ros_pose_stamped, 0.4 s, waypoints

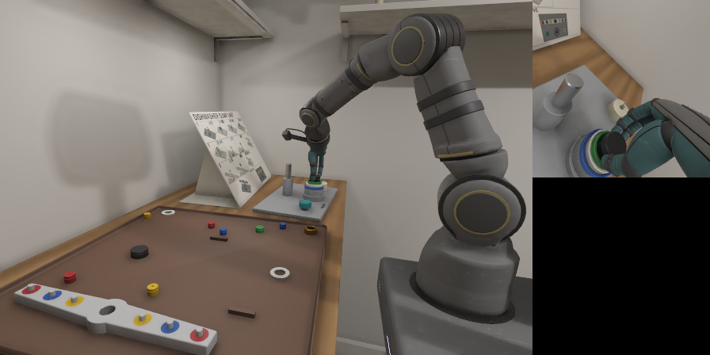R 350 -365 85, 1 1 -100, -14 -99 -1, 25, tips 12 20 104, 20 57 105, 5 57 106. Base. Camera 260 514 283, 26 -94 -23, -96 -27 3
pose: {position: {x: 0.3496, y: -0.3653, z: 0.0853}, orientation: {x: -0.997, y: 0.071, z: -0.007, w: 0.006}}
gripper: {position: 0.0246}
thumb: {thumb_x: 0.0124, thumb_y: 0.0199, thumb_z: 0.1043}
index: {index_x: 0.0199, index_y: 0.0571, index_z: 0.1052}
middle: {middle_x: 0.0052, middle_y: 0.0571, middle_z: 0.1058}
base: {forward: 0.0000, left: 0.0000, turn_left: 0.000}

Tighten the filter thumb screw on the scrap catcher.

pose: {position: {x: 0.3505, y: -0.3643, z: 0.0860}, orientation: {x: -0.853, y: 0.521, z: 0.000, w: -0.001}}
gripper: {position: 0.0096}
thumb: {thumb_x: 0.0145, thumb_y: 0.0376, thumb_z: 0.0994}
index: {index_x: 0.0187, index_y: 0.0474, index_z: 0.1026}
middle: {middle_x: 0.0052, middle_y: 0.0452, middle_z: 0.1019}
base: {forward: 0.0000, left: 0.0001, turn_left: 0.000}
